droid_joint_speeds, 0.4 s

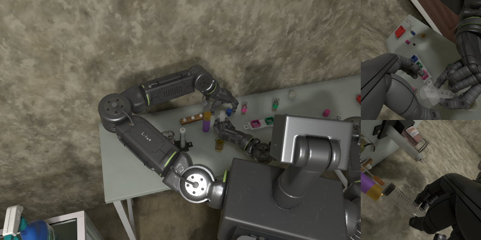R joints 86 11 -115 118 -33 -52 27, 427 185 1047, 90 43 0, -43 90 0, 16, tips 11 24 105, 19 51 105, 4 53 105, -9 36 47, -18 35 43. L joints 124 68 -115 121 114 -54 -19, 436 191 1094, 0 0 -100, -43 90 0, 65, tips 13 -2 104, 20 -77 105, 5 -82 105, -8 -33 55, -18 -33 50. Torso joints 742. Base. Camera -278 166 1902, 61 16 -78, 25 -97 0

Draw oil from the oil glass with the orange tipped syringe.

[0.00, 0.00, 0.00, 0.00, 0.00, 0.00, 0.00, 0.99, 0.000, 0.000, 0.000, 0.000, 0.000, 0.000, 0.000, 0.000, 0.000, 0.000, 0.000, 0.000, 0.000, 0.000, 0.000, -0.03, 0.00, -0.01, 0.01, -0.04, 0.04, 0.01, 0.40, 0.000, -0.015, 0.000, 0.000, 0.013, 0.000, 0.000, 0.015, 0.000, 0.000, 0.000, 0.000, 0.000, 0.000, 0.000, 0.000, 0.000, 0.000, 0.000]
